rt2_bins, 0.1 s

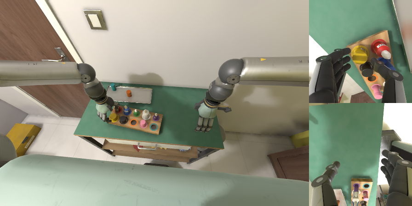R 415 -205 941, -2 0 -100, -100 0 2, 105, tips 0 -62 145, 23 60 147, 0 60 147, -23 60 147. L 433 290 877, 0 -2 -100, 81 -58 1, 50, tips 0 34 145, 23 -32 146, 0 -33 147, -23 -32 146. Base. Head 5 56. Camera 126 7 1492, 55 5 -83, 9 -100 0

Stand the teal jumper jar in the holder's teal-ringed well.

0 128 128 128 128 128 128 42 128 128 128 128 128 128 128 128 128 128 128 128 128 128 135 128 128 128 154 128 128 128 128 128 128 128 128 128 128 128 128 128 128 128 128 128
